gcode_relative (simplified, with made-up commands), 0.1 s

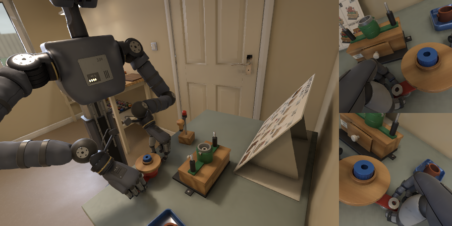R 484 -118 22, -8 24 -97, 95 32 0, 14, tips 15 26 125, 16 66 126, 6 44 74, -10 40 66, -22 40 60. L 434 26 23, 8 -24 -97, -94 -33 0, 14, tips 15 -26 125, 15 -67 126, 7 -43 74, -10 -40 66, -21 -39 59. Camera 884 -278 483, -68 59 -43, 70 70 -13

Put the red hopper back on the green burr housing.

T1 G91 G1 X0.0 Y0.0 Z0.0 A0.0 B0.0 C0.0 S0.0
T1 M100 (thumb) 0.0 4.0 -1.8
T1 M100 (index) 0.4 -3.1 -2.1
T1 M100 (little) 0.4 0.0 -1.1
T2 G91 G1 X0.0 Y0.0 Z0.0 A0.0 B0.0 C0.0 S8.0
T2 M100 (index) 0.5 2.9 -0.7
